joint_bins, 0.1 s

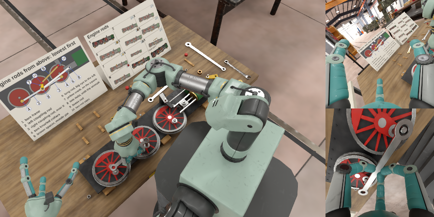R joints 81 2 -88 106 -134 116 78, 358 71 91, -5 -3 -100, -97 22 4, 7, tips 0 -19 132, 8 6 131, -4 5 132. L joints 19 32 35 123 -115 99 -144, 459 308 318, 68 -73 -7, -74 -68 -1, 142, tips 0 82 147, 71 -41 147, -71 -41 147. Torso joints 367. Base. Camera 21 327 1071, 31 -44 -84, -82 -57 0

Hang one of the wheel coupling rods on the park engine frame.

127 128 127 128 127 127 128 0 128 128 128 128 128 128 127 128 129 128 128 128 128 128 128 128 255 128 128 128 128 128 128 128 128 128 128 128 128 128
